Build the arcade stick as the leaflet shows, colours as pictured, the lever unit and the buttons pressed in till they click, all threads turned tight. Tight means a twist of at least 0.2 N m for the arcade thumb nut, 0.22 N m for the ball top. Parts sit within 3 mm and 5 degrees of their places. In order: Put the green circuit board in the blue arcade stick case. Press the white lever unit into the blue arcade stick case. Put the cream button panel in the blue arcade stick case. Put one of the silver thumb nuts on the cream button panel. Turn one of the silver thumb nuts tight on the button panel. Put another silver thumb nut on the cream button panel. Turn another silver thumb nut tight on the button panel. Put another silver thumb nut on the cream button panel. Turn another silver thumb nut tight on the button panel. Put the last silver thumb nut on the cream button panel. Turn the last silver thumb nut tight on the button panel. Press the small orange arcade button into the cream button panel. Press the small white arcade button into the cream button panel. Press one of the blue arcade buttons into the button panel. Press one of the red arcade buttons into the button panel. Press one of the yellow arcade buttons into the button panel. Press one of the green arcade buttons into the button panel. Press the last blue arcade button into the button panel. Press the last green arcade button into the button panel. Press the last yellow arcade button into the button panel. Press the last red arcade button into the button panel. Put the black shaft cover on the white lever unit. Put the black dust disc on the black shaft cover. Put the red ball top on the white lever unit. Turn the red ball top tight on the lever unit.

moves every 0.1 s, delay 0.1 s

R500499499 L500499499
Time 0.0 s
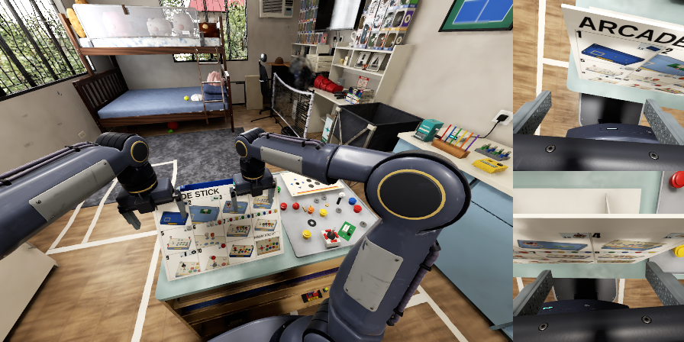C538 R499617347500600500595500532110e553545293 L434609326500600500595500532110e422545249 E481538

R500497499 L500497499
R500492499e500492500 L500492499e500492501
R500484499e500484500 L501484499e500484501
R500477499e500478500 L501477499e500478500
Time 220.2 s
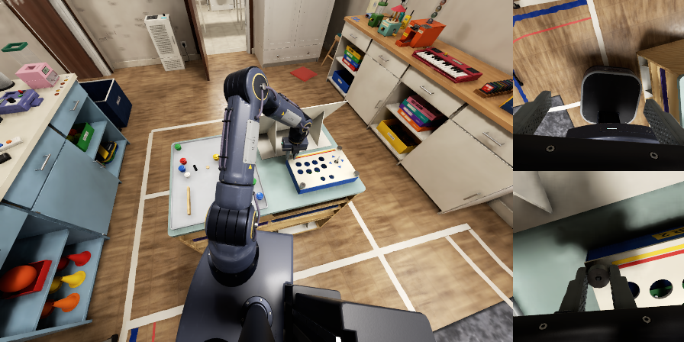C557 R545679383500600500600500506025e496568352 L385603212500600500512500599110e449538168 E417557

R500501500500517500500
R500501500500533500500
R500501500500547500500e488509507
R500501499500554500500
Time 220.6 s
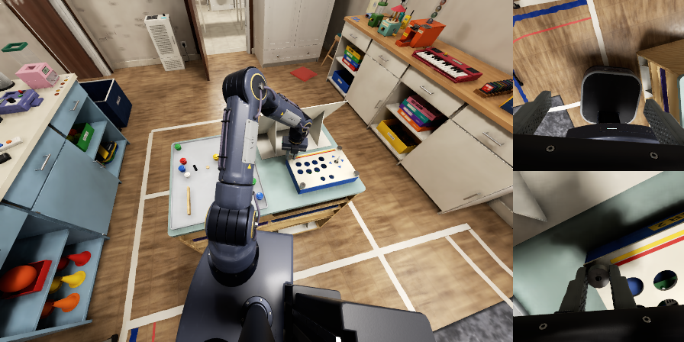C557 R545679383499600500598501482025e494569353 L385603212500600500512500599110e449538168 E417557

R500501499500553500500
R500501499500554500500
R500501499500555500500
R500501499499554500500
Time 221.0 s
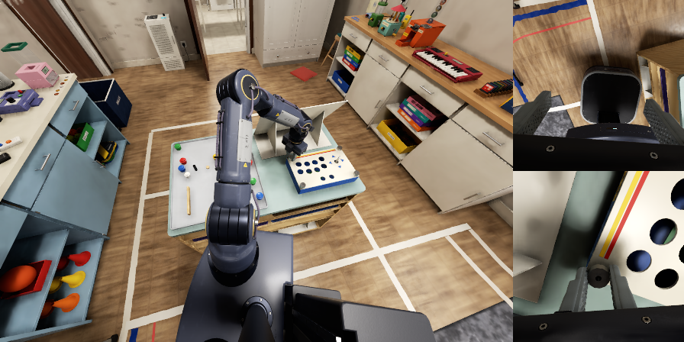C557 R545679383500600500558500419025e489572355 L385603212500600500512500599110e449538168 E417557

R500501499499555500500
R500501500500554500500
R500501500500556500500e488514508
R500501500500554500500
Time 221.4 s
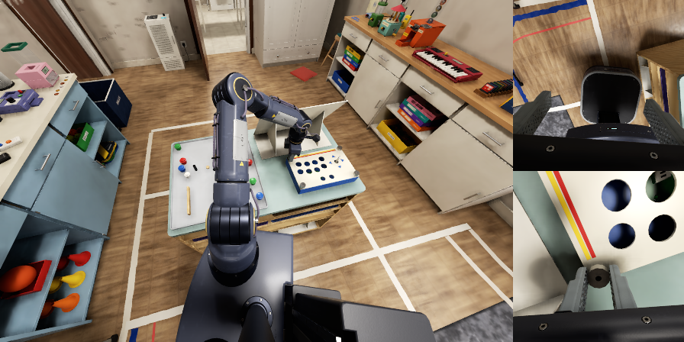C557 R545679383500600500485500401025e485576357 L385603212500600500512500599110e449538168 E417557

R500501500500554500500
R500501500500555500500
R500500500500555500500
R500500500500555500500
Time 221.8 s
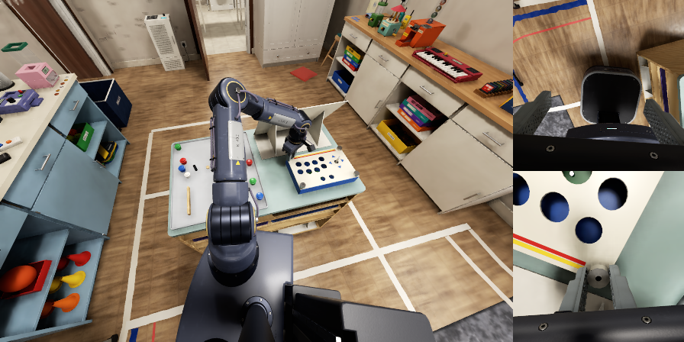C557 R545679383500600500420500439025e481581360 L385603212500600500512500599110e449538168 E417557

R500500500500555500500e492515506
R500500500500555500500
R500500500500554500500
R500500500500555500500
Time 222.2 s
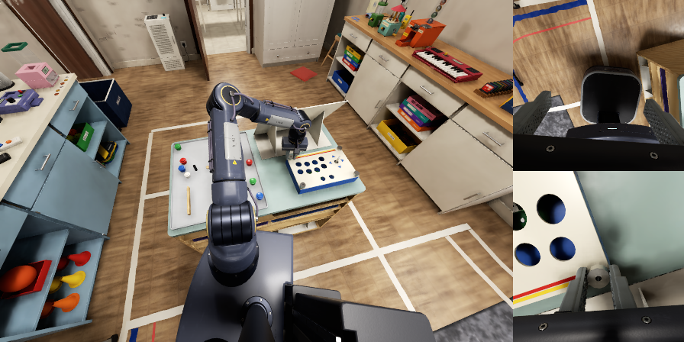C557 R545679383500600500401500512025e478586362 L385603212500600500512500599110e449538168 E417557

R500500500500552500510
R500500500500534500509
R500500500500516500500
hold
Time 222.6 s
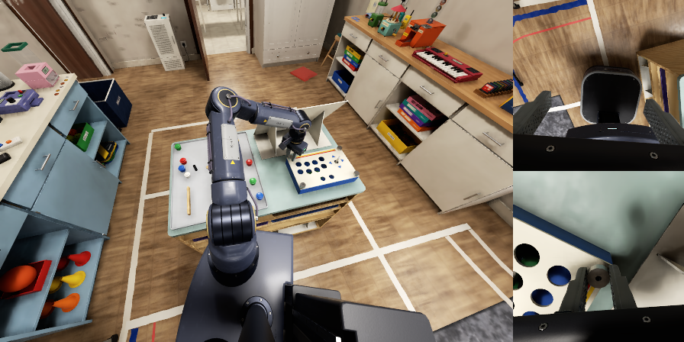C557 R545679383500600500430500571025e476589363 L385603212500600500512500599110e449538168 E417557

hold
hold
hold
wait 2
R501500499500477500500e501499500
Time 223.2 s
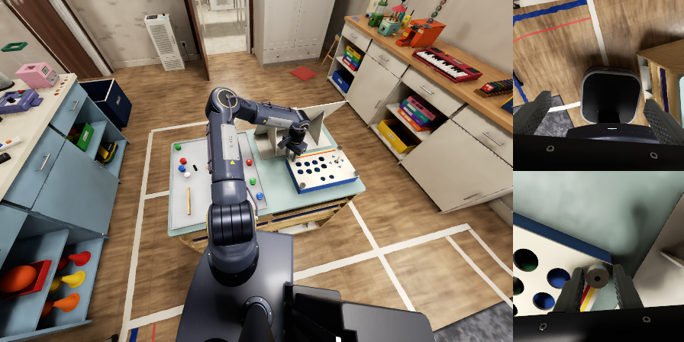C557 R544679383500600500432500574034e476589363 L385603212500600500512500599110e449538168 E417557

R501500499500455500500
R500499499501444501500
R500499499501444501500e507489496
R500499499500443500500
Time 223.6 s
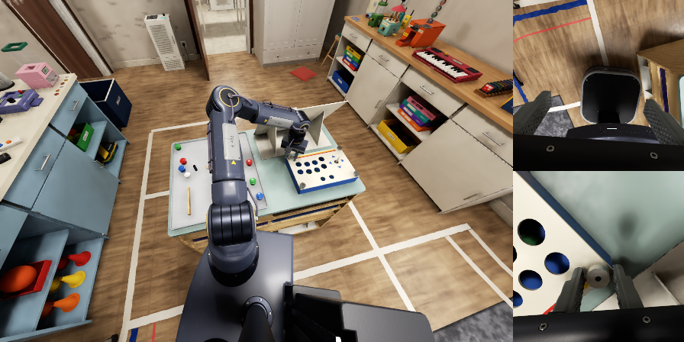C557 R545679383500600500405500531034e478587362 L385603212500600500512500599110e449538168 E417557

R501499499500443499500
R501499499500444500500
R501499499500442500500
R500499499500442500500e508490496
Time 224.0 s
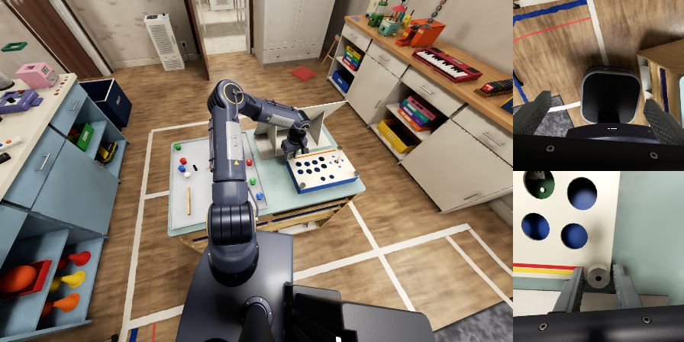C557 R545679383500600500412500452034e481582360 L385603212500600500512500599110e449538168 E417557

R500499499501442500500
R500500499500443501500
R501499499500444500500
R500499500500442500500
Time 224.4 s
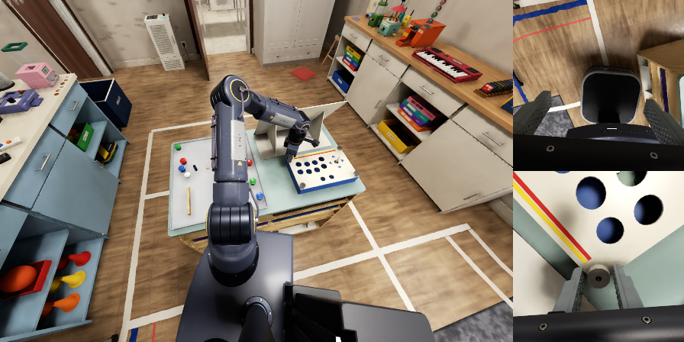C557 R545679383500600500475500403034e485577358 L385603212500600500512500599110e449538168 E417557

R500499499500443500500
R501499499500444500500
R500499499500443500500e509492494
R500499499500442500500
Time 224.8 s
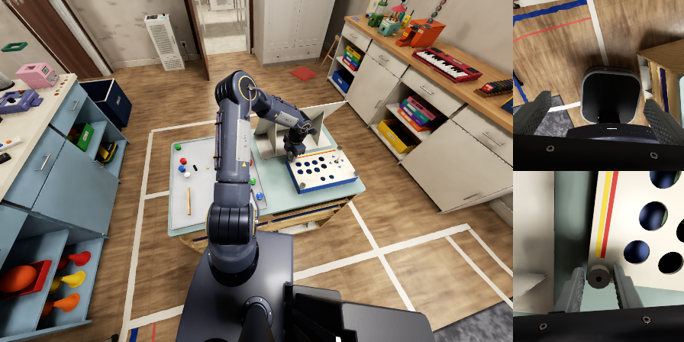C557 R545679383500600500554500416034e489573355 L385603212500600500512500599110e449538168 E417557

R500499499500443500500
R501499499500443500500
R501499499500444500500
R500499499500442500500
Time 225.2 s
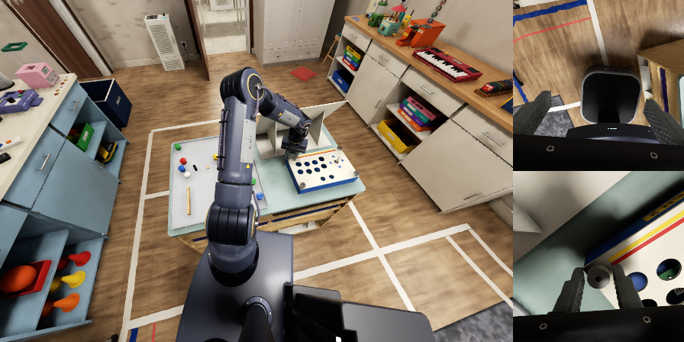C557 R544679383500600500598500482034e493569353 L385603212500600500512500599110e449538168 E417557

R500499499500443500500
R500499499500443501500
R501499499500442501500e510496495
R501499499501444500500
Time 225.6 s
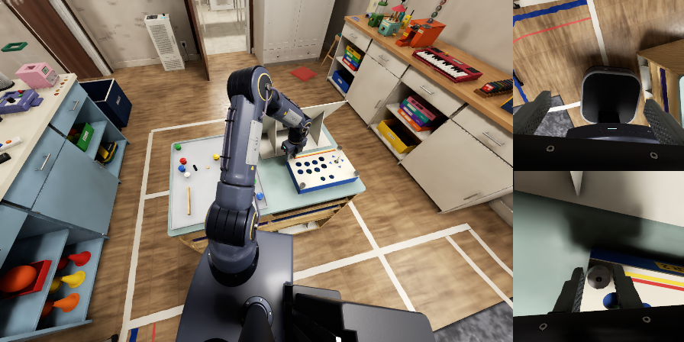C557 R544679383500600499580500560034e499567350 L385603212500600500512500599110e449538168 E417557

R500499500501443500500
R500499499500444500500
R500499499500447500466
R500499499501464500500
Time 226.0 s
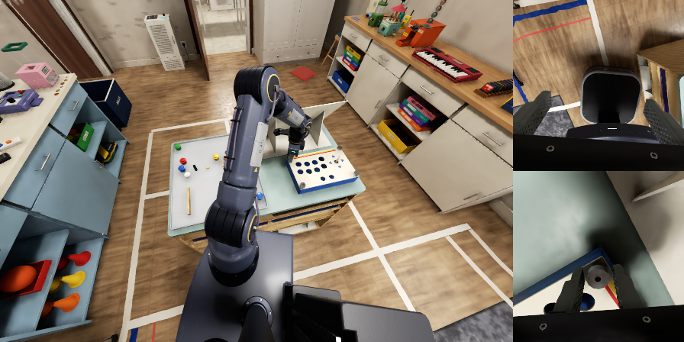C557 R544679383500600500511500599034e503565347 L385603212500600500512500599110e449538168 E417557

R500499499501485500500
hold
hold
hold
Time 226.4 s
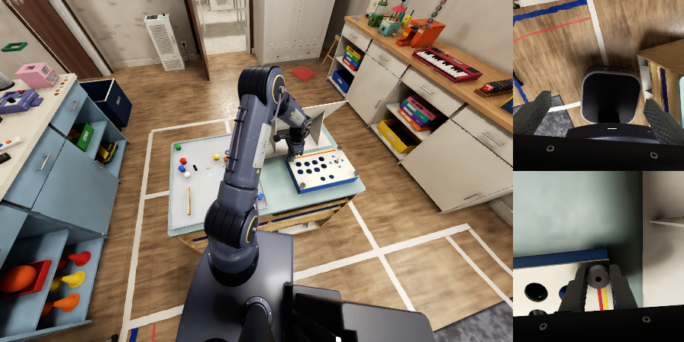C557 R544679383500600500478500598025e505564346 L385603212500600500512500599110e449538168 E417557

R501499500500500500500
hold
hold
R500499499500508500500
R500499499500518500500
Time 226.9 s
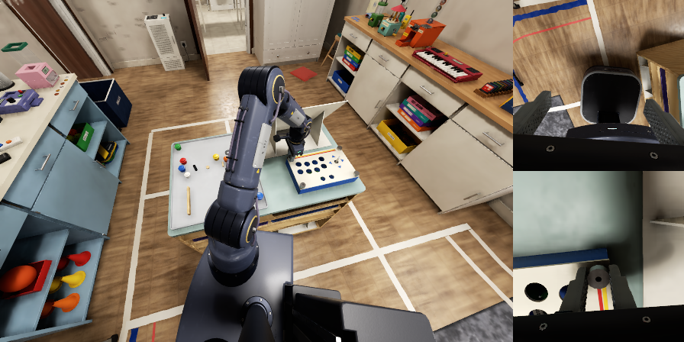C557 R544679383500600500479500598024e505564346 L385603212500600500512500599110e449538168 E417557

R500499499500534500500
R500499499500547500500
R500499499500555500500
R500499499500556500500
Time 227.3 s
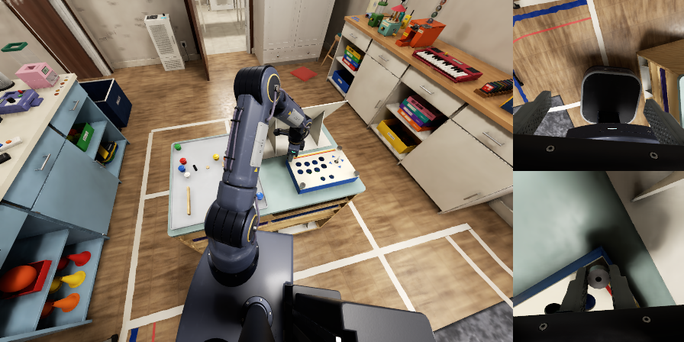C557 R544679383500600500532500595024e502565347 L385603212500600500512500599110e449538168 E417557

R500499499500555500500
R500499499500556500500
R500499499500556500500
R500499498500555501500e487509509
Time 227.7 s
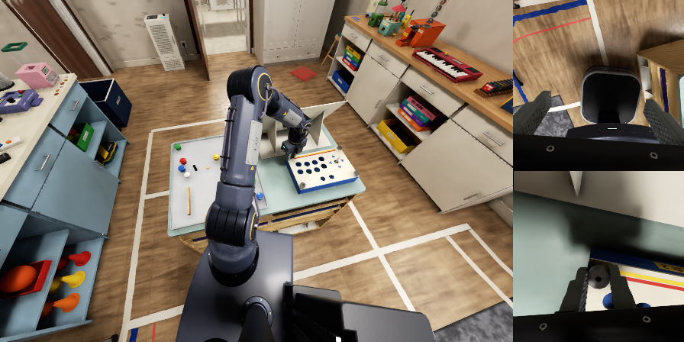C557 R544679383500600500590500544024e498567350 L385603212500600500512500599110e449538168 E417557

R500499498500556501500
R500499498499556500500
R500499498499555500500
R500499499500555501500
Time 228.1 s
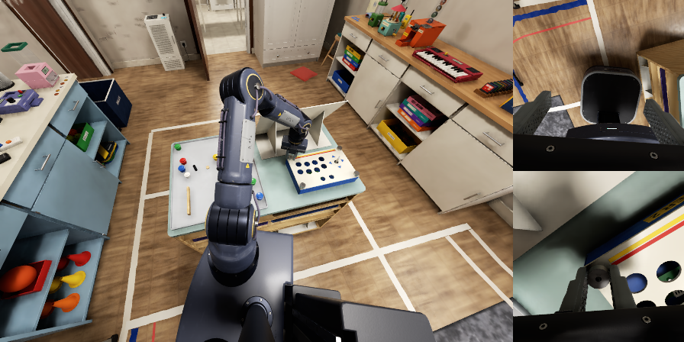C557 R544679383500600500594500466024e492570353 L385603212500600500512500599110e449538168 E417557

R500499499500557500500
R500499499500555500500
R500499499500556500500
R500499499500557501500
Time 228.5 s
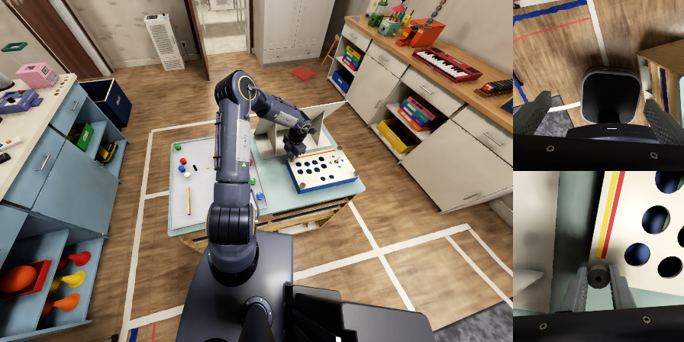C557 R545679383500600500541500409024e488573356 L385603212500600500512500599110e449538168 E417557

R500499499500556501500
R500499499500555500500
R500499499500555500500e488513507
R500499499500555500500
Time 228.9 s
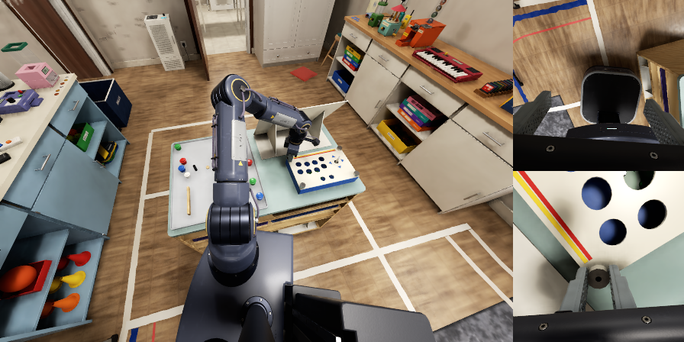C557 R545679383500600500463500407024e484577358 L385603212500600500512500599110e449538168 E417557

R500499499500556500500
R500499499500556500500
R500499499500556500500
R500499499500556500500
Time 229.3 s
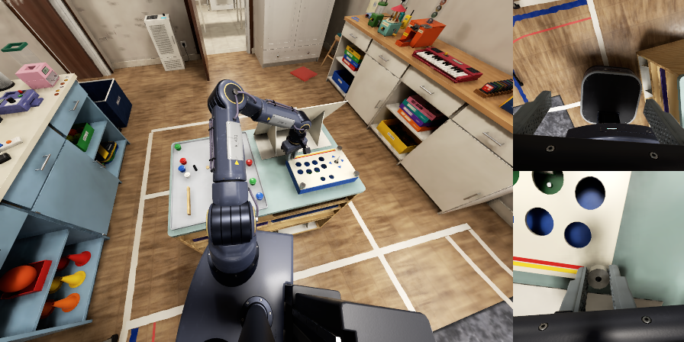C557 R545679383500600500407500462024e480582360 L385603212500600500512500599110e449538168 E417557

R500499499500556500500e491514505
R500499499500555501500
R500499499500555501500
R500499499500553500510
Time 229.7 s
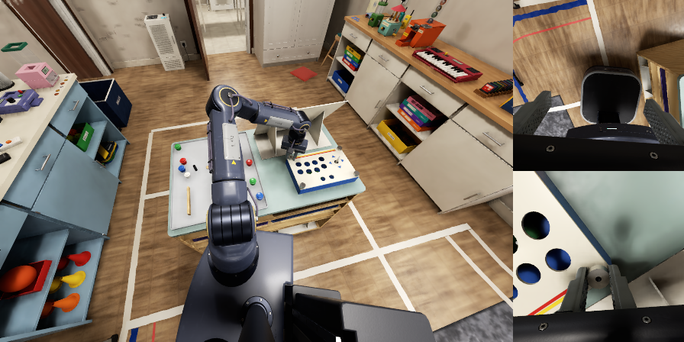C557 R545679383500600500408500540024e477587362 L385603212500600500512500599110e449538168 E417557

R500499499500534500500
R500499499500515500500
hold
hold
